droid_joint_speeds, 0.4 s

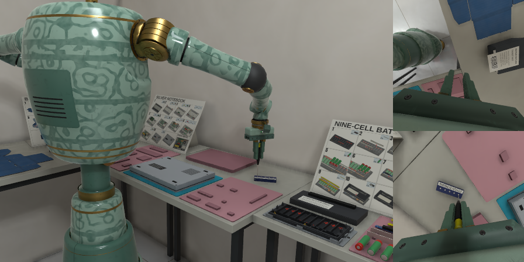R joints 55 58 -77 71 98 -77 -11, 449 -459 104, 0 -1 -100, -73 69 -1, 14. L joints 42 90 -71 131 90 -79 18, 264 386 199, 1 0 -100, 76 64 1, 22. Torso joints 467. Base. Camera -842 -786 506, 88 42 -22, 43 -90 1

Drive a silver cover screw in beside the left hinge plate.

[-0.02, -0.02, 0.00, -0.04, -0.01, 0.03, -0.03, 1.00, 0.00, 0.00, 0.00, 0.00, 0.00, 0.00, 0.00, 0.80, 0.000, 0.000, 0.000, 0.000]
